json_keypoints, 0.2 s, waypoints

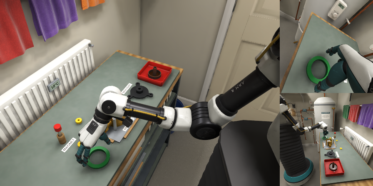R 512 -187 65, 0 0 -100, 64 76 0, 96, tips 15 -12 123, 24 106 124, 7 106 125, -10 40 66, -21 39 60. Base. Camera 336 234 756, 3 -74 -67, -100 -6 2
{"arm": {"points": [512.6, -187.6, 184.7, 474.8, -231.7, 64.8, 549.6, -143.0, 64.7], "thumb": [14.7, -11.9, 123.0], "index": [23.8, 106.0, 124.2], "middle": [6.6, 106.1, 125.1], "ring": [-9.8, 40.1, 65.9], "little": [-21.4, 38.9, 59.5]}, "base": [0.0, 0.0, 0.000]}

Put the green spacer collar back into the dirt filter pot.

{"arm": {"points": [511.9, -187.7, 180.1, 473.9, -231.9, 60.2, 548.7, -143.2, 60.0], "thumb": [14.7, -12.0, 122.9], "index": [23.1, 106.2, 124.0], "middle": [6.7, 106.4, 125.1], "ring": [-9.8, 40.1, 65.8], "little": [-20.8, 39.1, 58.9]}, "base": [0.0, -0.2, 0.000]}
